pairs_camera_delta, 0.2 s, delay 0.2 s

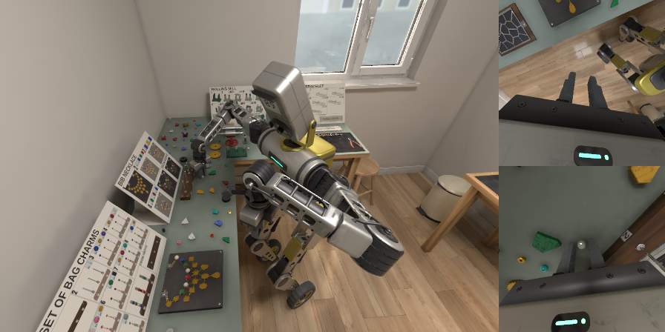R -270 55 1308, -4 75 66, -65 48 -59, 24. L 24 184 663, 1 77 63, 49 -55 67, 24. Base. Camera 877, -1 -78 -63

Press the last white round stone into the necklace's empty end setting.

R: position x=+0 y=-2 z=-2 grip=-24 | base forward=+0 left=+0 turn_left=+0.0
